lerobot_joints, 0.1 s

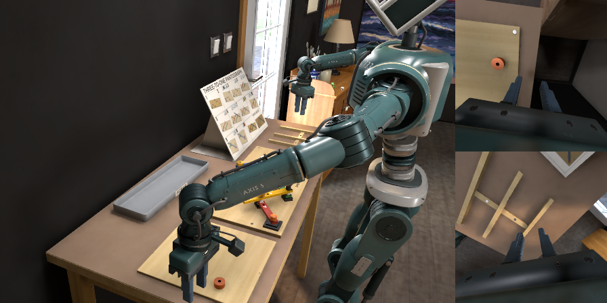R joints 78 80 -90 109 -96 80 -20, 389 -400 98, 0 0 -100, 76 -65 0, 30. L joints 94 81 -123 55 108 -66 -38, 344 692 46, 0 0 -100, 12 99 0, 38. Torso joints 488. Base. Camera 75 1211 642, 34 -84 -43, -92 -40 4
{"right_j1.pos": 78.4, "right_j2.pos": 79.7, "right_j3.pos": -89.9, "right_j4.pos": 109.5, "right_j5.pos": -96.0, "right_j6.pos": 80.0, "right_j7.pos": -19.5, "right_grip.pos": 27, "left_j1.pos": 93.6, "left_j2.pos": 81.2, "left_j3.pos": -123.3, "left_j4.pos": 54.6, "left_j5.pos": 108.4, "left_j6.pos": -66.5, "left_j7.pos": -37.5, "left_grip.pos": 34, "t1.pos": 487.8, "forward.pos": 0.0, "left.pos": 0.0, "turn_left.pos": 0.0}

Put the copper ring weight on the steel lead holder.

{"right_j1.pos": 78.4, "right_j2.pos": 79.7, "right_j3.pos": -89.9, "right_j4.pos": 109.4, "right_j5.pos": -96.0, "right_j6.pos": 80.0, "right_j7.pos": -19.5, "right_grip.pos": 27, "left_j1.pos": 99.1, "left_j2.pos": 89.8, "left_j3.pos": -121.0, "left_j4.pos": 72.7, "left_j5.pos": 96.6, "left_j6.pos": -69.1, "left_j7.pos": -21.4, "left_grip.pos": 34, "t1.pos": 487.7, "forward.pos": 0.0, "left.pos": 0.1, "turn_left.pos": 0.0}
